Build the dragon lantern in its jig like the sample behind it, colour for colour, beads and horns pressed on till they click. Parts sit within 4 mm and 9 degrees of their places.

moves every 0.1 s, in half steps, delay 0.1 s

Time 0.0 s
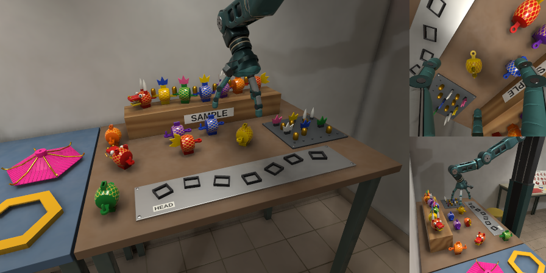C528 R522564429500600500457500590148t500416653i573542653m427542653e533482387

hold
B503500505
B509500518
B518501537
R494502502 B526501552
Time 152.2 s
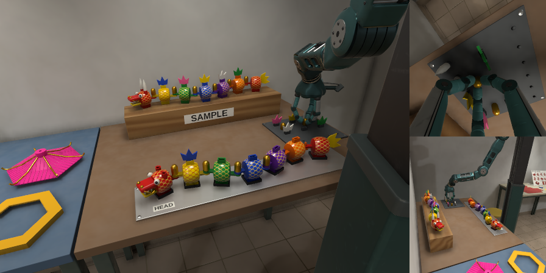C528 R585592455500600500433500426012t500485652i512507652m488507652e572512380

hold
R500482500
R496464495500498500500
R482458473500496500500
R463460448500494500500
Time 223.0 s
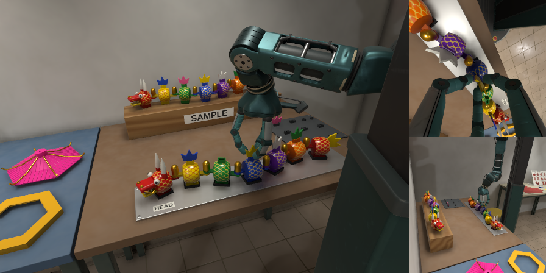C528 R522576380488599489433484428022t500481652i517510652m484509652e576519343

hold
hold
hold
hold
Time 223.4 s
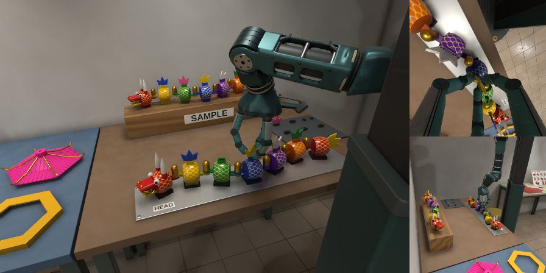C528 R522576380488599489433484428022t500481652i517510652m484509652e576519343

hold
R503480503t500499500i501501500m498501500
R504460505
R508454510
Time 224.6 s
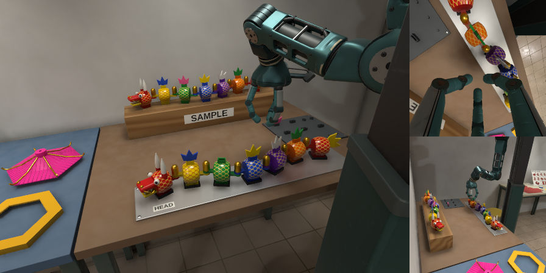C528 R537567408493599492432489428025t500480652i518510652m482511653e569519349

R551522617507500495500
R551524617507500495500
R549528618507500495500
R547534615507500495500
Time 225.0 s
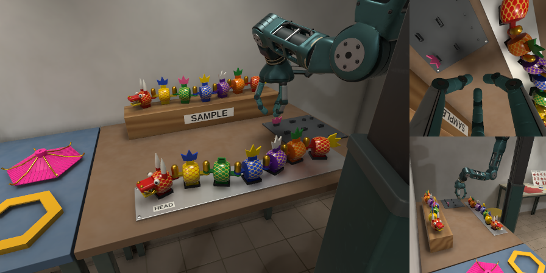C528 R548572432497600495431495428025t500480652i518510652m482511653e564517362

R545536605507500497500
R535534579
R521528552506498498500
R508518525
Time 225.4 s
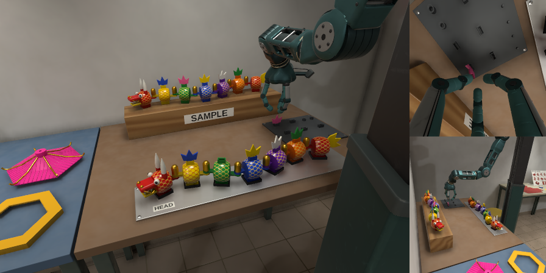C528 R557579454499600498431498427025t500480652i518510652m482511653e562512379

hold
hold
hold
R500500500
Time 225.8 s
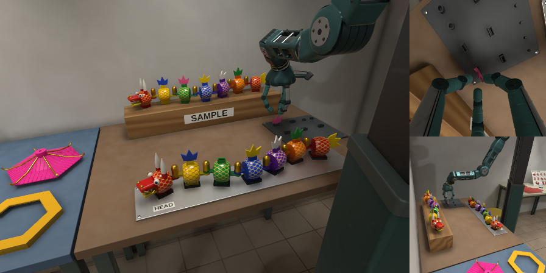C528 R559581457500600500432500427025t500480652i518510652m482511653e562510382

hold
hold
hold
R502516499500502500500
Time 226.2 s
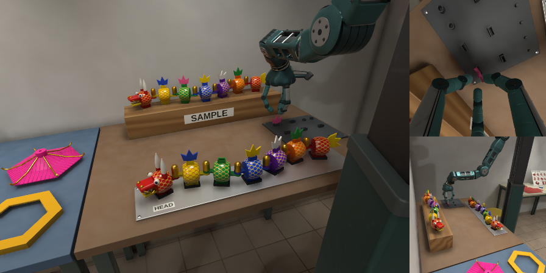C528 R559581457500600500432500427025t500480652i518510652m482511653e562511382

R502532499
R502538499
R500536500
R500530500
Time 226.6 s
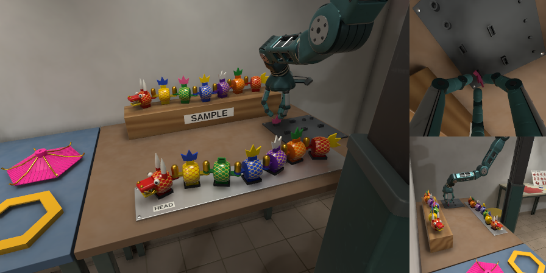C528 R559587457500600500431500427025t500480652i518510652m482511653e562510383

R500520500
R500510500
hold
hold
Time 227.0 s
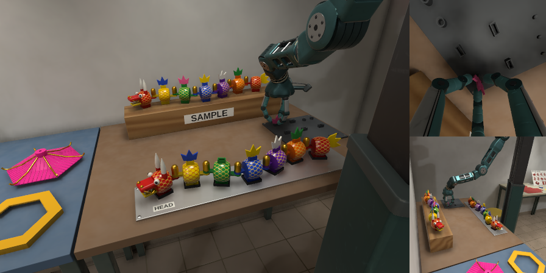C528 R559592457500600500431500428025t500480652i518510652m482511653e561509385

hold
hold
hold
Rt500505500i496498500m504497500
hold
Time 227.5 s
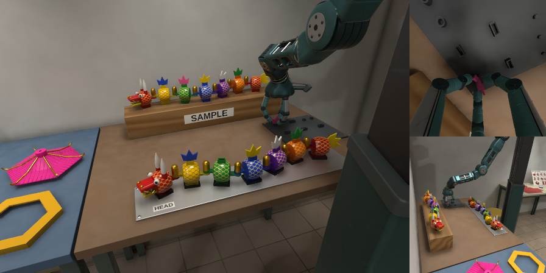C528 R559592457500600500431500427025t500480652i518510652m482511653e561509385

Rt500505500i496498500m505497500
Rt500505500i495497500m505497500
Rt500505500m505497500
Rt500505500i495497500m505497500
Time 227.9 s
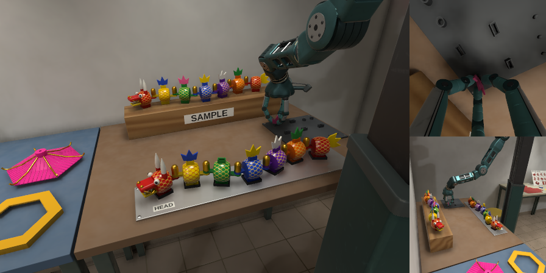C528 R559592457500600500431500427014t500486652i514508653m487508653e561509385

Rt500505500i495497500m505497500
Rt500503500i499500500m505497500
Rt500499500m506497499
Rt500503498i494497497m505497497
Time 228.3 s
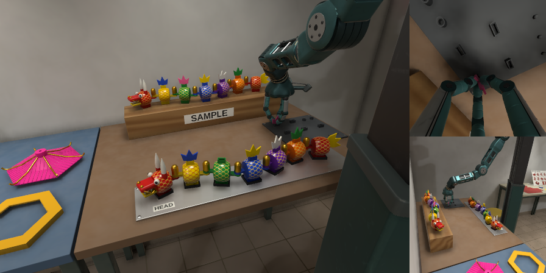C528 R559591457500600500431500427005t500490653i511506654m491505654e561509385

Rt500507496i489494494m508495494
Rt500508496i487493493m509495493
Rt500506497i490494494m507496495
Ri490494495
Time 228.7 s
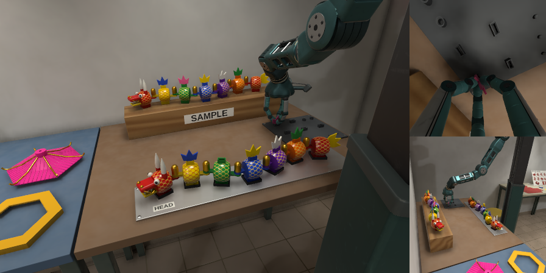C528 R559592457500600500431500427002t500492652i511506653m493504652e561509385

hold
hold
R500480500i489494494m508496495
R497462499500502500500
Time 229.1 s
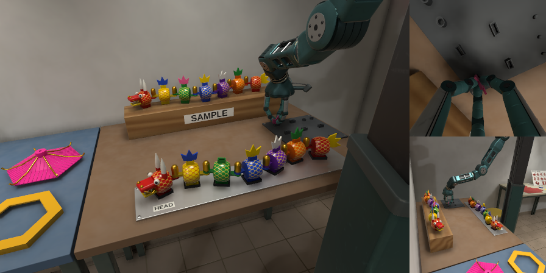C528 R559592457500600500431500427002t500492652i511506653m493504652e561509385

R489454494500514500500t500506497
R475454487498530501500i489493494m508495495
R454448478498548501500m509495495
R438442470498562501500t500507497i487492493m510494494
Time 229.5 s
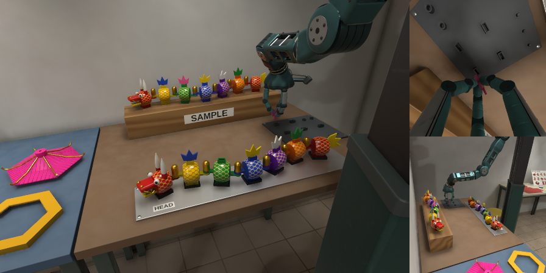C528 R556583456500600500424500435002t500492652i511506653m493504652e561510383

R432440466498568501500
R437442468498566501500
R453454476498550501500t500507496
R470468484498534501500
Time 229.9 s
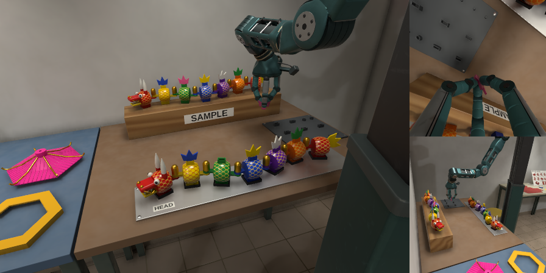C528 R543570449499600500403499477001t500492652i511506653m494504652e554507385

R485484491497518499500
hold
hold
hold
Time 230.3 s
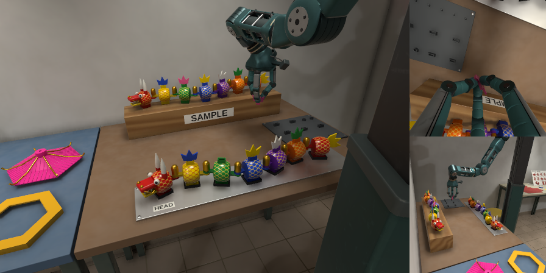C528 R539566447500600499400500493001t500492652i511506653m494504652e551506387

B497500503
B487500510
B474500521
B460499531
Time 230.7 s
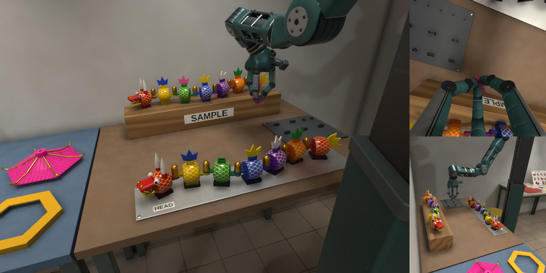C528 R537566445499600499400499492001t500492652i511506653m494504652e550506385

B450498540
B442498546
R498498494 B439497547
B438497548
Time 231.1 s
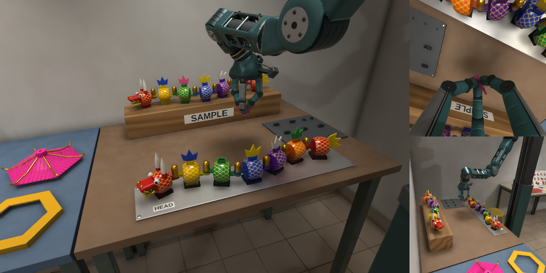C528 R521566420500600499402500480001t500492652i511506653m494504652e541506362

B442498545
R503500501 B449498539
B458498534
R502502504 B470499524
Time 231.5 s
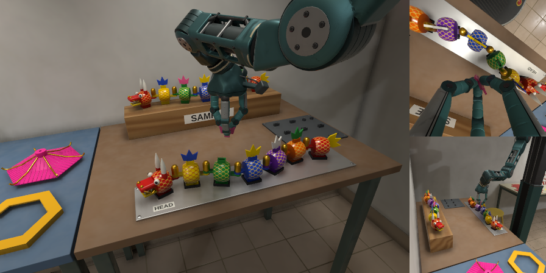C528 R506566387500600499406500467001t500492652i511506653m494504652e533506333

B484499511
R502504510
hold
hold
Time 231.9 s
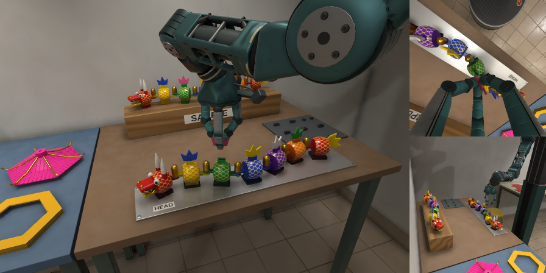C528 R502566376500600500407500463001t500492652i511506653m494504652e532506323

hold
hold
hold
hold
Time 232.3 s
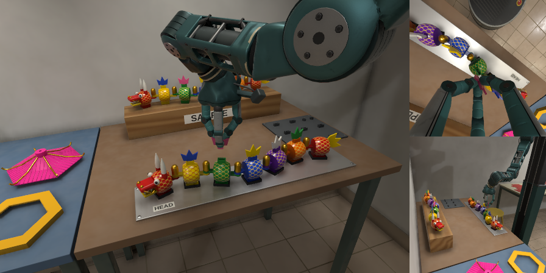C528 R502566377500600499407500463001t500492652i511506653m494504652e532506324

hold
hold
hold
R500508500 B500500500
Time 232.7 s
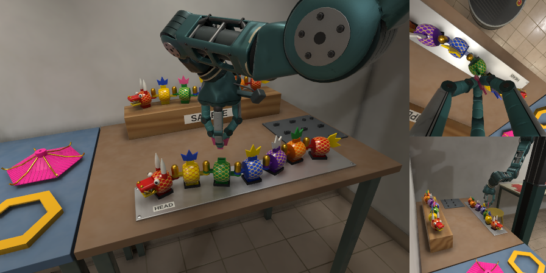C528 R502566377500600499407500463001t500492652i511506653m494504652e532506323

R502518499
R503522501
R502520504
R500512504501500502500
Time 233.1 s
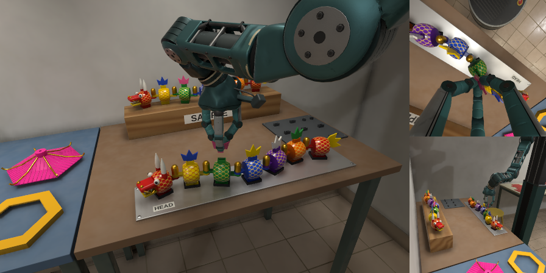C528 R503569377500600499407500463001t500492652i511506653m494504652e532505324

hold
hold
hold
hold
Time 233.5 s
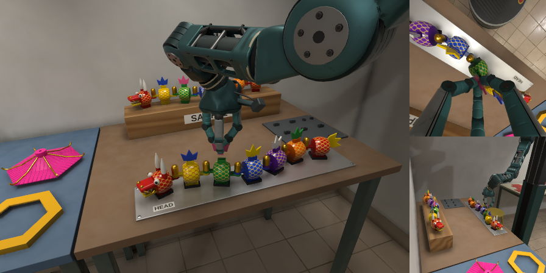C528 R503571378499600499407499463001t500492652i511506653m494504652e532505324

hold
hold
R503502501491500499500
R503506503483498501500
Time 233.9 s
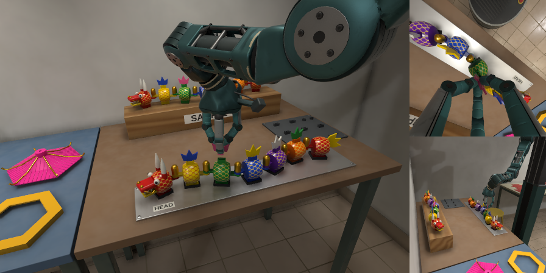C528 R503571378499600499407499463001t500492652i511506653m494504652e532505324

R502508506484498502500
R502510504489500500500
R500512500496500500500
R499514498
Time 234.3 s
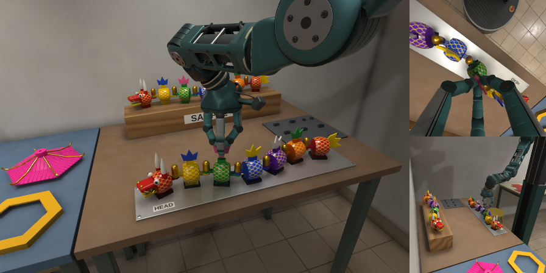C528 R503572378499599489407495463001t500492652i511506653m494504652e530502329

R502516499
R500514500
hold
hold
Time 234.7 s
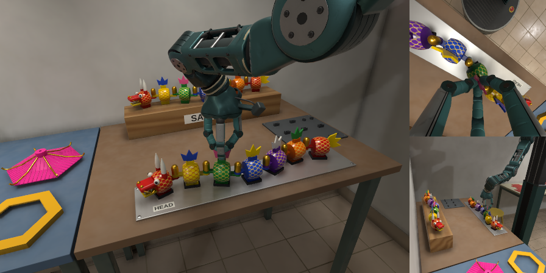C528 R503576378499599488408495462001t500492651i511506653m494504652e530501330

hold
R502500499
hold
Rt500502498i492495495m505497496
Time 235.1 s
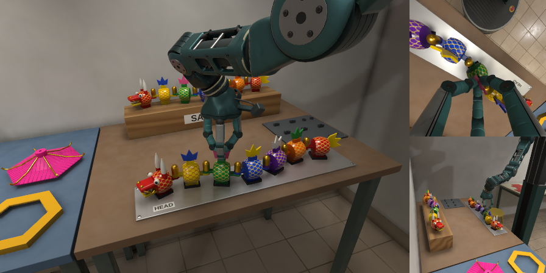C528 R503576378499599488408495462001t500492651i511506653m494504652e530501330

Rt500494500i500500498m496502499
Rt500489501i505503499m490506500
Rt500489501i506504499m489506501
Rt500492501i506504500m490506502
